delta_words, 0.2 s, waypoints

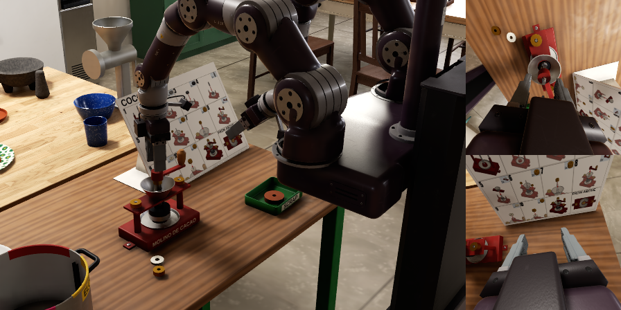R 22 739 1610, -57 70 43, 61 0 80, 70. L -186 724 1386, -1 100 0, -41 0 91, 48. Base. Camera 1786, 0 45 89, 100 0 0

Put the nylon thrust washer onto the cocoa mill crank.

R right 1 L right 1 up 23 near 20 cw 13 B500500500
